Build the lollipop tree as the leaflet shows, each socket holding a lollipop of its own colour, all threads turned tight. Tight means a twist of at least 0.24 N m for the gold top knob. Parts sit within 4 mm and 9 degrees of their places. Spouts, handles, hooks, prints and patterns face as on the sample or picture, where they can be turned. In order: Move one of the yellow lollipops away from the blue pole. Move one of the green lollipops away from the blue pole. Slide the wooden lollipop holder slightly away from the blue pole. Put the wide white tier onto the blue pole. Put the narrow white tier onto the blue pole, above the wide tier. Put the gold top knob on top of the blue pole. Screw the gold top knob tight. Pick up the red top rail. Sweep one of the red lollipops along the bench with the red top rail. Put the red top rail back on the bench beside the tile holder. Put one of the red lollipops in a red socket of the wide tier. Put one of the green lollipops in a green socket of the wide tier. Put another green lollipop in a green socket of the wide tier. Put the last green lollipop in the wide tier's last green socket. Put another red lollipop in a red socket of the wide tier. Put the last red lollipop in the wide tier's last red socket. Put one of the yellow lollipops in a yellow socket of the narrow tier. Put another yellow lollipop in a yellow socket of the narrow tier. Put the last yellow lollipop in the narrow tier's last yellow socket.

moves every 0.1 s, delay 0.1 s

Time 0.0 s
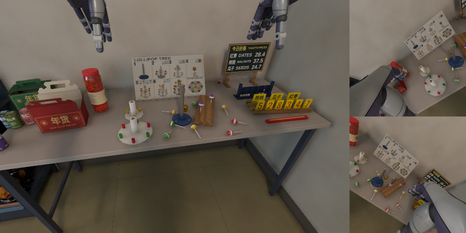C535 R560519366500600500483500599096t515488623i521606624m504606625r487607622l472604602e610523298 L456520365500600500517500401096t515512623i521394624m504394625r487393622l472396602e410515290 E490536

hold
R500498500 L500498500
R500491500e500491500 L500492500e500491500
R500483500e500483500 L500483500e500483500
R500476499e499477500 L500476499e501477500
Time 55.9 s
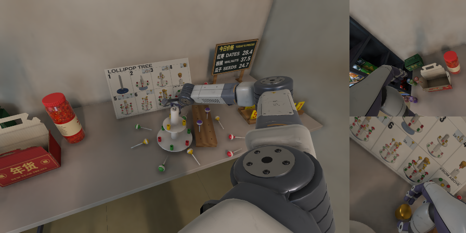C541 R504646420500600500466500594045t515517624i524577625m506577626r490540566l479539560e572565348 L380518310500600500574500433096t515512623i521394624m504394625r487393622l472396602e390512222 E452542

hold
R500500500
hold
Rt500505500i500495500m500494500
hold
Rt500505500i500495500m500494500
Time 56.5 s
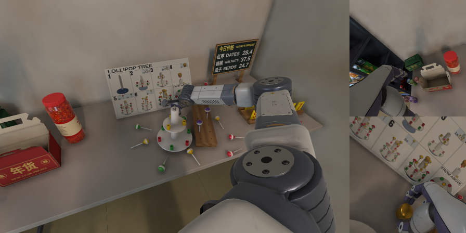C541 R504647420500600500466500594043t515518624i524576625m506575626r490540566l479539560e571566349 L380518310500600500574500433096t515512623i521394624m504394625r487393622l472396602e390512222 E452542

Rt500504500i500495500m500494500
Rt500504500i500495500m500494500
Rt500504500i500495500m500497500
Rt500499500i500494500m500500499
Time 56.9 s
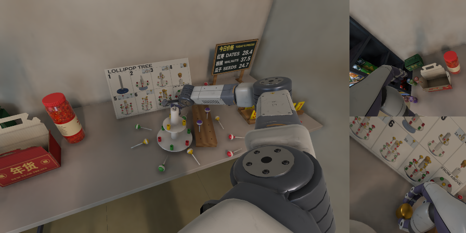C541 R504647420500600500466500594031t515522625i524569626m506568626r490540566l479539560e571566349 L380518310500600500574500433096t515512623i521394624m504394625r487393622l472396602e390512222 E452542

Rt500502500i500499500m500497499
Rt501516496i499494498m500491497r500500499l500500499
Rt503530491i498489496m499486495r500500497l501500497
R500498500t504537485i498484494m499483492
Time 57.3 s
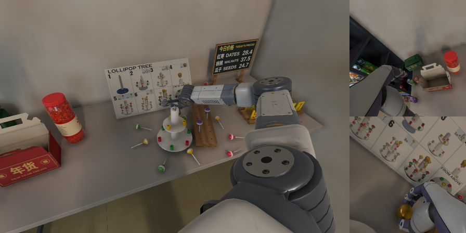C541 R504647420500600500466500594028t515523625i524566626m506566625r490540566l478539560e571566349 L380518310500600500574500433096t515512623i521394624m504394625r487393622l472396602e390512222 E452542

R500490500t503536486i498483494m499482492r500500497l501500497
R500479500r500500497
R500467499500501500500r500500497l500500498
R500458497500503500500r500500497l500500498
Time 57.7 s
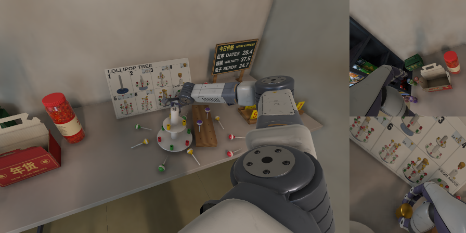C541 R504643420500600500466500594026t516525624i525566625m506566625r490540562l479539556e573564348 L380518310500600500574500433096t515512623i521394624m504394625r487393622l472396602e390512222 E452542

R500450496500504500500
R499447495500505500500r500501497l500501498
R499446495500505500500
R500445494500505500500
